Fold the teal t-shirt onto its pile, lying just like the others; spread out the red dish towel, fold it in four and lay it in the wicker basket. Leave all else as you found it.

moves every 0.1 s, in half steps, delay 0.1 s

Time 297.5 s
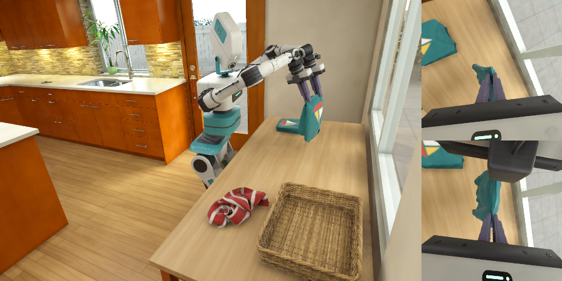C524 R627608595539592496565470430006e542558551 L649608616533594490565470430008e597552692

B445500499
B443500499
B446500499
B454500500
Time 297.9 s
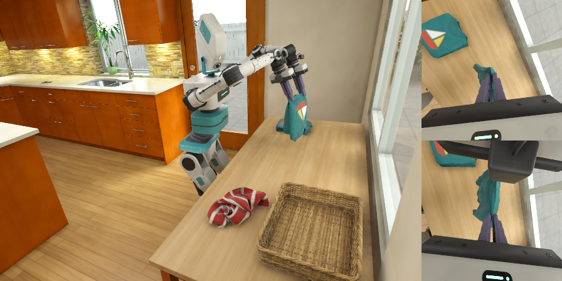C524 R605607604539592496564469430006e521558560 L627607625533594490565470430008e576552701

L503500499 B466500500
B481500500
B494500501
B501500508
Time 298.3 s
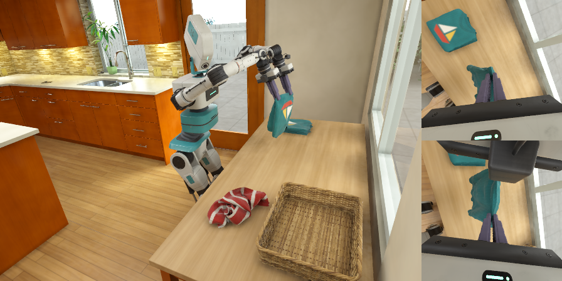C524 R589606610540592496564469430006e506558566 L612606631534594490565469430008e562552707

B502500518
B501500529
R499498504 L499498504 B500500538
R501500503 B499500547
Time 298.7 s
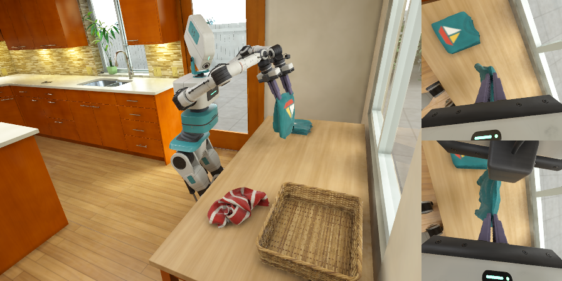C524 R593607616539592498568469433006e511558568 L615607638534594492568470433008e560552712

L501500503 B499500555
R499500502500498500500 B500500562
B500500568
L502500501 B500500573
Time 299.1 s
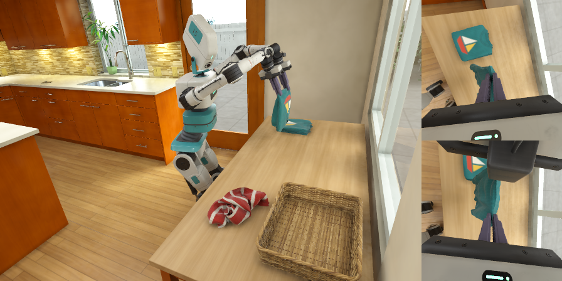C524 R600607638539592504578469445006e527558577 L617607663535594497578469445008e551552727

B500500577
R499498502 L499500502 B500500579
B500500580
B500500579
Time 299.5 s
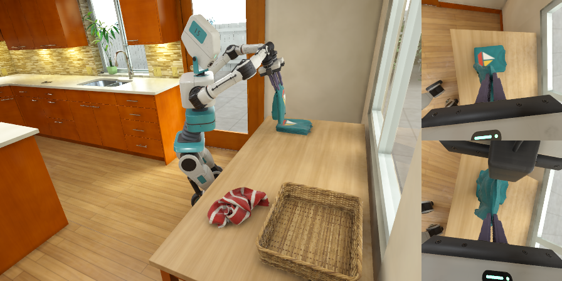C524 R603607670537592513589470465006e546558594 L614607699534594505588469465008e535552746

R500500500 B500500577
B500500574
B500500570
B500500565
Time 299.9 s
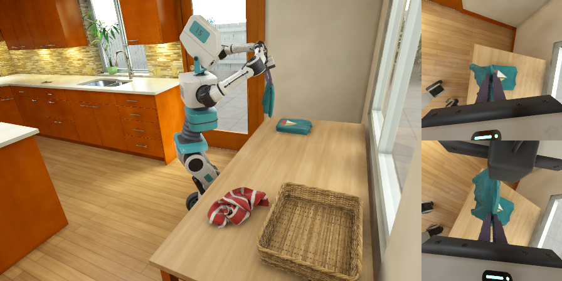C524 R598607702533592522594470487006e561558615 L602607733532594513594469487008e514552760

B500500558
B500500550
B500500541
R501498498 L501500498 B500500532
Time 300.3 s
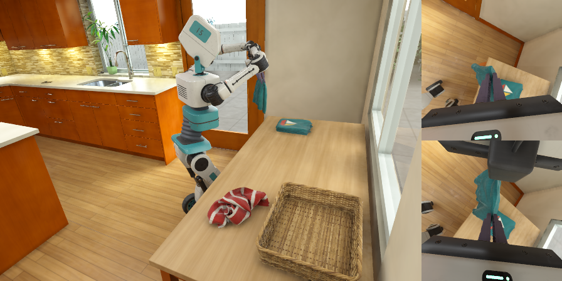C524 R589607726528592527595470504006e568558634 L588607757530594518595469504008e497552768

B500500523
R502500497 L501500498 B500500513
R501500496 L502498497 B501500501
B505500488
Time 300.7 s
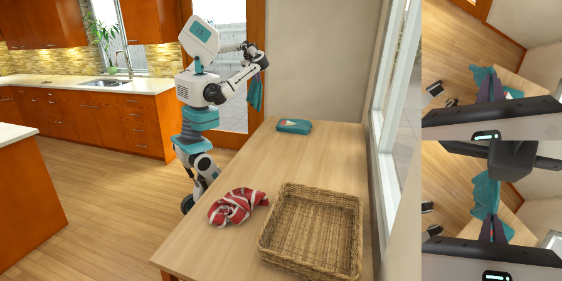C524 R584607735526592529595469511006e570558641 L581607766528594520595469511008e489552770

L501500498 B511500475
L503502499 B518500462
R506502499 B524499451
L504502498 B528498441
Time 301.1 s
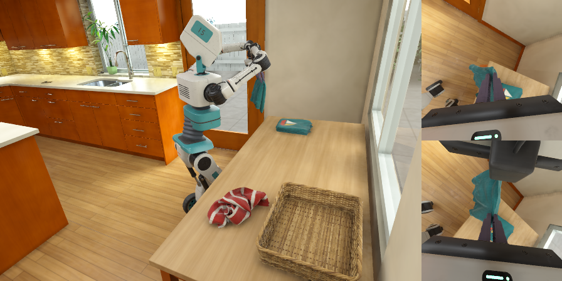C524 R592607728528592528595469505006e572558636 L591607759529594519595469504008e500552770

B531498433
R499500497500502500500 B533498428
B534498427
B534498427
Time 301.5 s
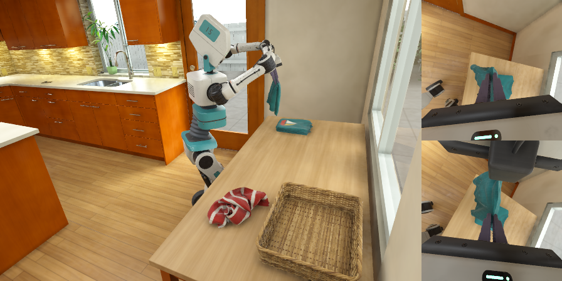C524 R615607707533592521594469485006e576558620 L619607738532594513594470486008e532552766

L501498498 B533498429
B531498435
B527498443
B521499453
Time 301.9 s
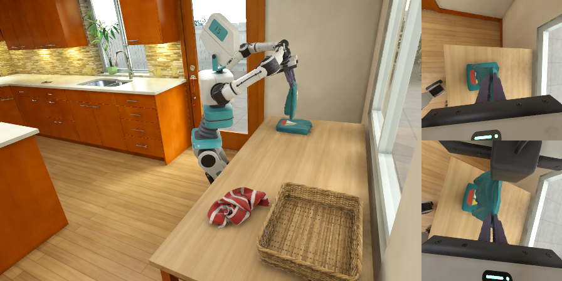C524 R633607680537592514589470465006e577558603 L645607709534594506589470466008e565552754

L496498502 B516499465
R498498503 L497498505 B510500478
hold
R499498504 L499500504
